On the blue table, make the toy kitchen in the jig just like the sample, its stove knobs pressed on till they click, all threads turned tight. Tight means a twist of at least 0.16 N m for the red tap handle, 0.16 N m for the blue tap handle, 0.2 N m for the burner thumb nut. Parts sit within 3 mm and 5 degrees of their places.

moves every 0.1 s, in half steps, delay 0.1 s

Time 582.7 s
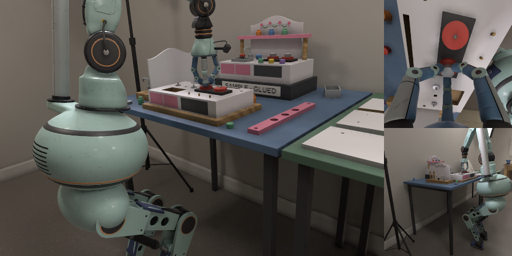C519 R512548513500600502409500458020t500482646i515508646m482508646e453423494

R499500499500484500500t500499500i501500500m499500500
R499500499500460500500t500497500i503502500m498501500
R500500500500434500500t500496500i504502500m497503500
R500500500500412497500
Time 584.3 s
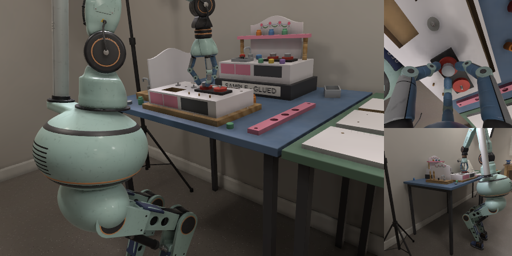C519 R512548513499600502598501480033t500475646i521512646m479512646e453423494

R500500500500392497500
R500500500500392497500
R500500500500394497500
R500500500500394497500
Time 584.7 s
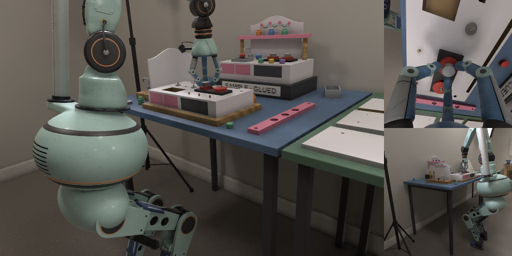C519 R512548513500600502581499559033t500475646i521512646m479512646e453423494

R500500500499392499500
R500500500499392499500
R500500500501392499500
R500500500501392499500
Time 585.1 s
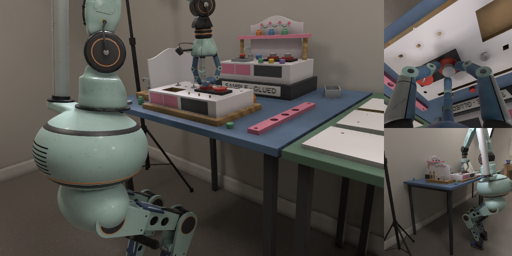C519 R512548513499600501513499599033t500475646i521512646m479512646e453423494

R500500500500390497500
R500500500500394497500
R500500500500394497500
R500500500500390497500
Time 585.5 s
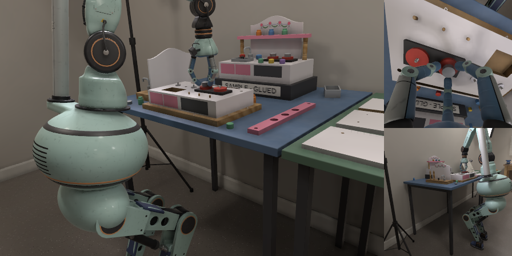C519 R512548513499600502437498577033t500475646i521512646m479512646e453423494

R500500500500396497500
R500500500500410497500
R500500500500430500500
R500500500500460500500
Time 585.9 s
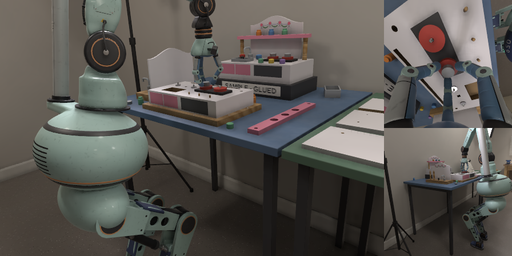C519 R512548513500600502401499512033t500475646i521512646m479512646e453423494

hold
hold
R500500500500506500500t500505500i496498500m504498500
R500500500500514500500
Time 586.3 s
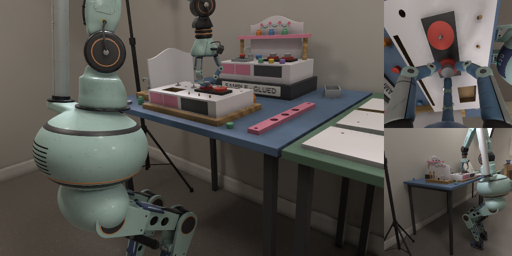C519 R512548513499600502400499494033t500475646i521512646m479512646e453423494

R500500500500532500500t500505500i496498500
R500500500500552500500t500505500i496498500m500501500
R500500500500578503500t500505500i496498500m499500500
R500500500500598503500t500499500i496498500
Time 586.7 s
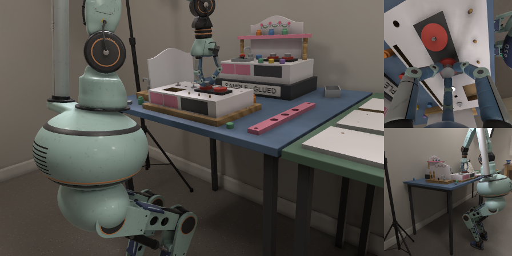C519 R512548513500600502402499518024t500481647i517510647m481511647e453423494

R500500500500606503500t500507497i491496496m509494496
R500500500499608501500t500513493i482491489m518490491
R500500500499610501500t500519490i476487484m524486486
R500500500500610503500
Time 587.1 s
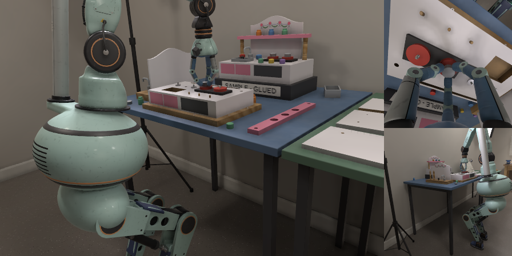C519 R512548513499600502442498582021t500483646i516508647m482511646e453423494

R501498501500610503500
R503498500500610503500
R501498499501608501500i475489484m521486487
R501498499499608501500
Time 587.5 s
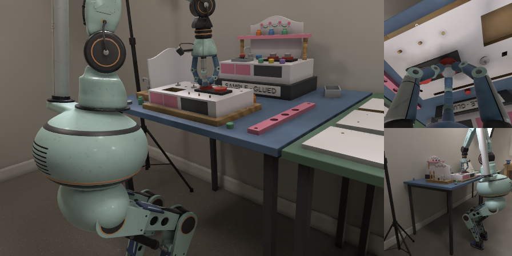C519 R512548513499600502522499598020t500484646i517507646m484511646e453423494

R503498500499610501500
R503498500500610503500i475490485m519485487
R503498497501610501500i474490484
R503498497499610501500
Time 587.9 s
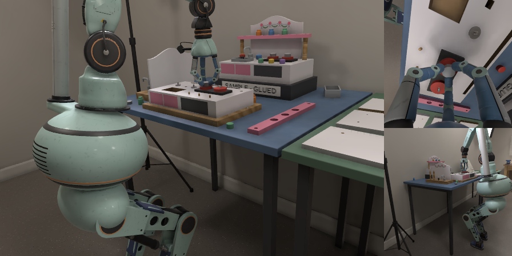C519 R511548513499600502587500550020t500483646i517507646m484511645e453423494

R503498497499608501500
R503498497500612503500
R503498497501610501500
R502498496499608501500
